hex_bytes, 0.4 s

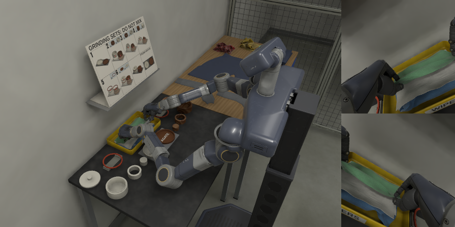R -142 1115 1331, -32 95 -1, -83 -27 48, 0, tips 15 34 124, 17 49 125, 7 45 62, -10 43 56, -22 42 51. L -239 1113 1171, -15 95 29, 83 28 -48, 0, tips 14 -36 125, 17 -50 125, 6 -45 63, -10 -43 56, -22 -42 51. Base. Camera 1170, 0 63 78, 100 -1 0

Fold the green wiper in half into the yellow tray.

80C7EA7F7800800800FFF8008008008008008008008008008008008008008008007FC8057FB800800800FFF800800800800800800800800800800800800800800800800800800
